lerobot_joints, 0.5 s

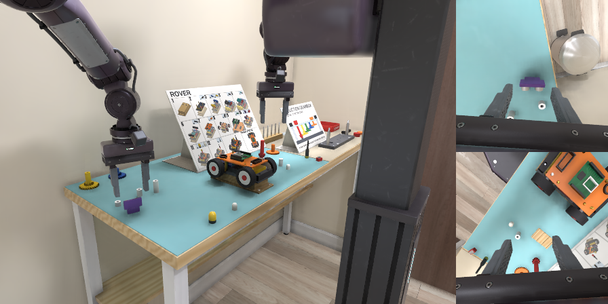R joints 113 56 -139 137 -60 -12 -153, 296 -224 181, 0 0 -100, 71 71 0, 61. L joints 68 54 -103 101 -62 -18 114, 400 250 65, 0 0 -100, 33 94 0, 58. Torso joints 854. Base. Camera -207 616 364, 61 -74 -29, -77 -64 1
{"right_j1.pos": 112.8, "right_j2.pos": 55.8, "right_j3.pos": -139.3, "right_j4.pos": 136.6, "right_j5.pos": -59.6, "right_j6.pos": -12.0, "right_j7.pos": -153.0, "right_grip.pos": 56, "left_j1.pos": 68.4, "left_j2.pos": 54.1, "left_j3.pos": -102.7, "left_j4.pos": 100.9, "left_j5.pos": -62.2, "left_j6.pos": -17.8, "left_j7.pos": 114.3, "left_grip.pos": 53, "t1.pos": 853.6, "forward.pos": 0.0, "left.pos": 0.0, "turn_left.pos": 0.0}

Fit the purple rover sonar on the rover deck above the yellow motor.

{"right_j1.pos": 112.8, "right_j2.pos": 56.0, "right_j3.pos": -139.4, "right_j4.pos": 136.5, "right_j5.pos": -59.5, "right_j6.pos": -12.0, "right_j7.pos": -153.2, "right_grip.pos": 56, "left_j1.pos": 67.3, "left_j2.pos": 53.6, "left_j3.pos": -102.7, "left_j4.pos": 100.1, "left_j5.pos": -61.3, "left_j6.pos": -18.5, "left_j7.pos": 116.0, "left_grip.pos": 48, "t1.pos": 853.6, "forward.pos": 0.1, "left.pos": -0.1, "turn_left.pos": 0.0}
